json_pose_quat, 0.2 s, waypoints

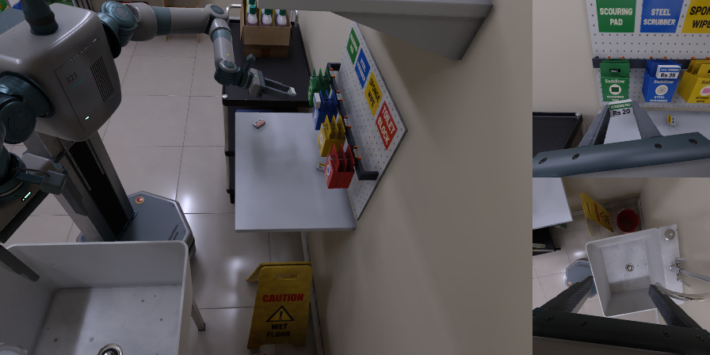R 387 -462 406, 0 0 -100, 0 -100 0, 128. L 643 404 192, 88 33 -34, 39 -91 15, 49. Base. Camera 803 -638 974, -13 61 -78, 96 28 7
{"right": {"position": [0.387, -0.462, 0.406], "rotation": [0.001, -1.000, 0.000, 0.001], "gripper": 0.128}, "left": {"position": [0.643, 0.404, 0.192], "rotation": [0.057, -0.791, -0.207, -0.573], "gripper": 0.049}, "base": [0.000, 0.000, 0.000]}

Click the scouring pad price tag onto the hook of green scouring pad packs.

{"right": {"position": [0.388, -0.462, 0.406], "rotation": [0.001, -1.000, 0.000, 0.000]}, "left": {"position": [0.681, 0.438, 0.251], "rotation": [0.122, -0.698, -0.123, -0.695], "gripper": 0.039}}
